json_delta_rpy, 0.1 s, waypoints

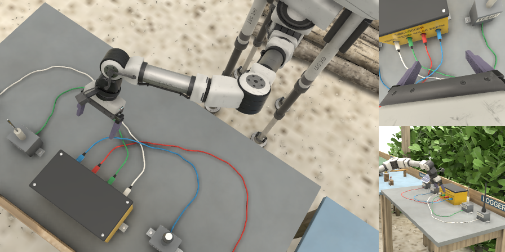R 863 -260 154, 48 3 -88, 6 -100 0, 110. Base. Camera 1099 118 1236, -35 -14 -93, -61 78 11

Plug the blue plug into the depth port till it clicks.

{"done": true}
